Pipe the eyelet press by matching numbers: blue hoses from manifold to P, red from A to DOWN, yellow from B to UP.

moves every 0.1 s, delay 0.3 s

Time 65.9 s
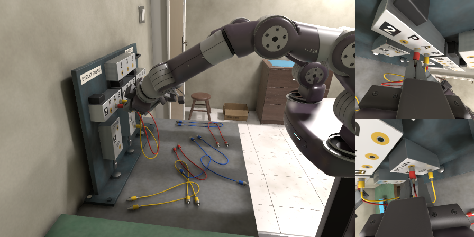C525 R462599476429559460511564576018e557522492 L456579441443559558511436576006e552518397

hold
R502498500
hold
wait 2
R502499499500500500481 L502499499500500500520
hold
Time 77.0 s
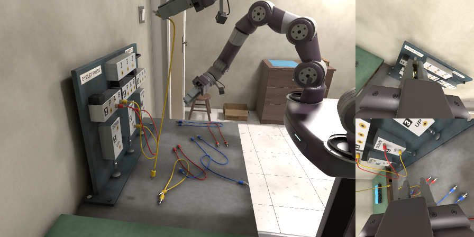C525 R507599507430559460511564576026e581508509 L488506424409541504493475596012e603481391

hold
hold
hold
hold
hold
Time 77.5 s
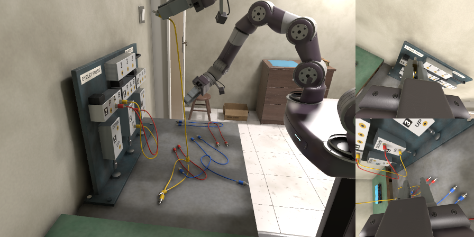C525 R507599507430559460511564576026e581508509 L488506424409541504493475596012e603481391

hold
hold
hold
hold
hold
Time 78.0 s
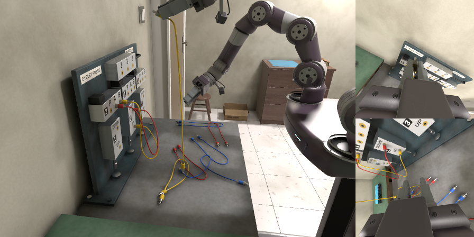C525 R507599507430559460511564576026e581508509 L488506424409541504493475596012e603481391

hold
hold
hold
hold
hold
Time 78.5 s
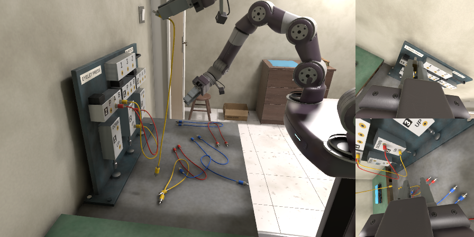C525 R507599507430559460511564576026e581508509 L488506424409541504493475596012e603481391

hold
hold
hold
hold
hold
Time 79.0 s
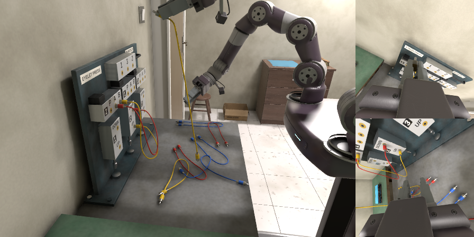C525 R507599507430559460511564576026e581508509 L488506424409541504493475596012e603481391

hold
hold
hold
hold
hold
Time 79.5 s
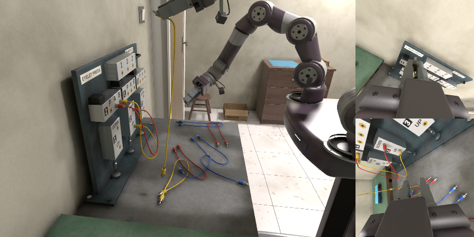C525 R507599507430559460511564576026e581508509 L488506424409541504493475596012e603481391

hold
hold
hold
hold
hold
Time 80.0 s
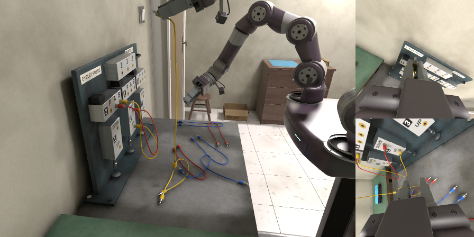C525 R507599507430559460511564576026e581508509 L488506424409541504493475596012e603481391

hold
hold
hold
hold
hold
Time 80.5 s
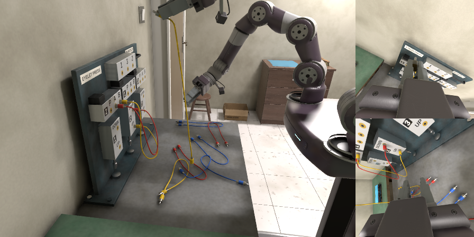C525 R507599507430559460511564576026e581508509 L488506424409541504493475596012e603481391

hold
hold
hold
hold
hold
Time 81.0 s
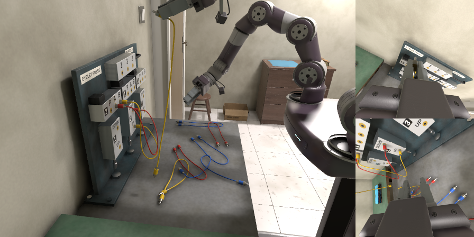C525 R507599507430559460511564576026e581508509 L488506424409541504493475596012e603481391

hold
hold
hold
hold
hold
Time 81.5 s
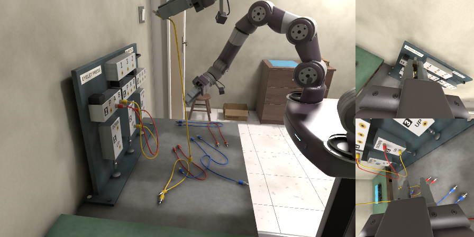C525 R507599507430559460511564576026e581508509 L488506424409541504493475596012e603481391

hold
hold
hold
hold
hold
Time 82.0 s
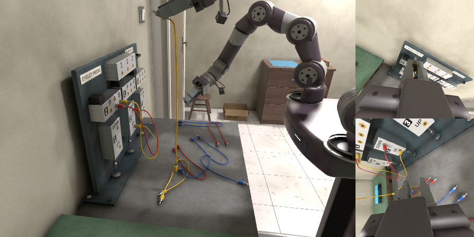C525 R507599507430559460511564576026e581508509 L488506424409541504493475596012e603481391

hold
hold
hold
hold
hold
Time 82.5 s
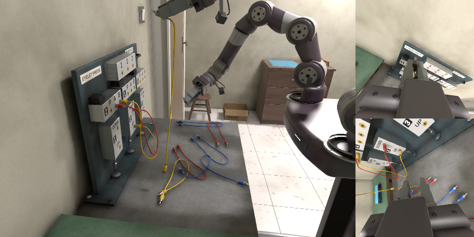C525 R507599507430559460511564576026e581508509 L488506424409541504493475596012e603481391

hold
hold
hold
hold
hold
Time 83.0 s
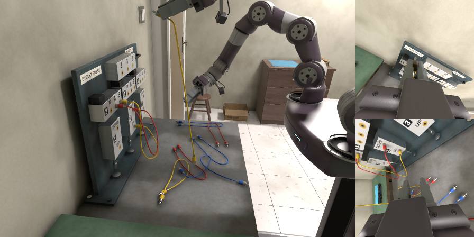C525 R507599507430559460511564576026e581508509 L488506424409541504493475596012e603481391

hold
hold
hold
hold
hold
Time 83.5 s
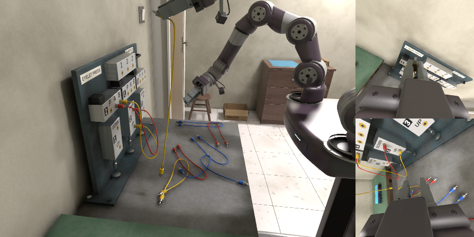C525 R507599507430559460511564576026e581508509 L488506424409541504493475596012e603481391

hold
hold
hold
hold
hold
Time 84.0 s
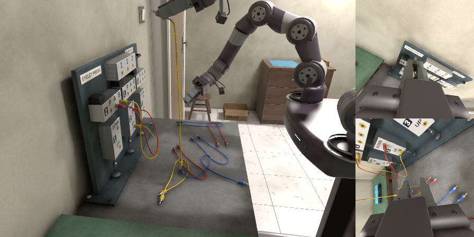C525 R507599507430559460511564576026e581508509 L488506424409541504493475596012e603481391

hold
L504500507
L507500515501501499500
L510501523501501498500
L512501528501502497500
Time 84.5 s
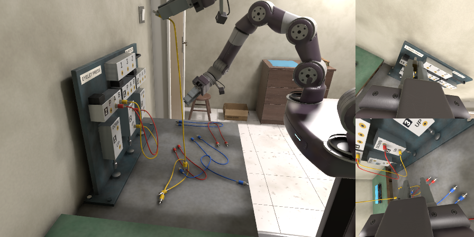C525 R507599507430559460511564576026e581508509 L488506424409541504493475596012e603481391

L513502531501502496500
L513503532502502495500
L514503531502503495500
L514503531501503495500
L514503531501503495500
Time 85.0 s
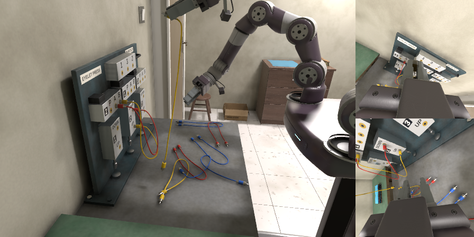C525 R507599507430559460511564576026e581508509 L493507438411546507494473596012e601481394

L513504531501503495500
L513506530501503495500
L513507530501503495500
L514509530501503494500
L513512530500502494500
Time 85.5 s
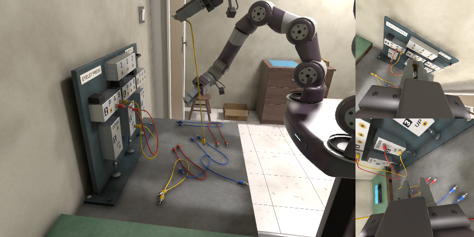C525 R507599507430559460511564576026e581508509 L500509456417554512496472596012e598482400

L513516529500502495500
L513519529499503495500
L513523528499503495500
L512527526500503495500
L512530525500502496500
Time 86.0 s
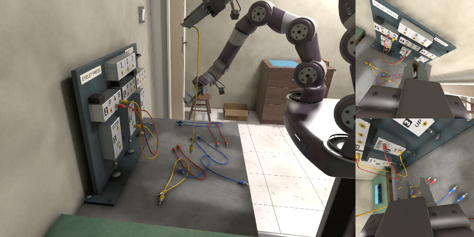C525 R507599507430559460511564576026e581508509 L507517472423562515497473596012e594485408

L512531524499502497500
L509525519499501498500
L507518511
L507512498500501500500
L509509486500502500500
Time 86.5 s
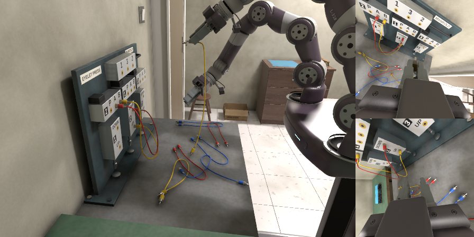C525 R507599507430559460511564576026e581508509 L512532487429568517499475597012e591489418

L513510476500502500500
L516515468499503499500
L520519460498504498500
L523523454498505498500
L523526451499506497500
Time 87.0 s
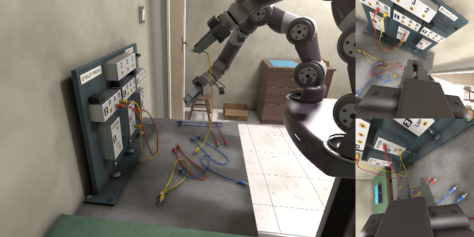C525 R507599507430559460511564576026e581508509 L517539482429568518501475597012e594488415

R502499497500500499503 L521528451500506496500
R508503488501500495500 L517531451501505495500
R515508478502501489500 L513533452503505495500
R524514467505502481500 L505536455506504495500
R530517460508503475500 L498536460507503495500
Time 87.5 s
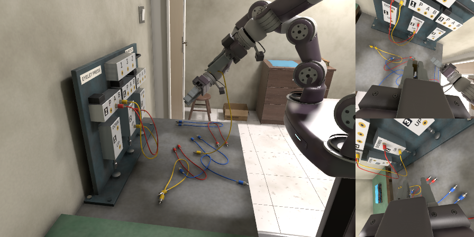C525 R507600506430560460512564576029e581508509 L528553458434571525511475596012e604483396

R532518460513504475500 L496529471506502496500
R530517464517505477500 L496520482504501498500
R527515468520506483500 L491524482506500499500e486508505
R525514469521506490500e496494476 L483534475509499499500e464506509
R523512470521505496500e500499477 L476539469510498500500e448510508
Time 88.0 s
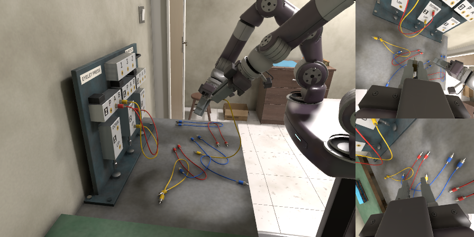C525 R521608488456586475537543582029e581500495 L528571439442573537514465592012e607484390

R521511470520505501500e504505456 L475540468509498501500e445519501
R523511469518504504500 L480534473506498501500e453520495
R521510467515502507500 L486525481
R519509471509501505500 L492513490
R516507477504501502500
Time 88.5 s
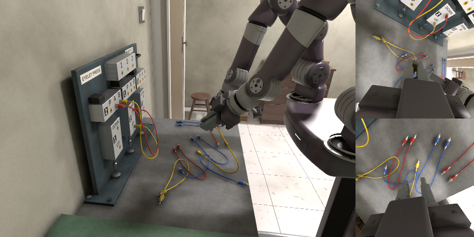C525 R532614474466593509549509587029e581498473 L519588427442568546513452587012e588490392

R510504487e500503489 L501500500e502503499
R504502495 L501500501
R501500499499499500500
hold
R501499501
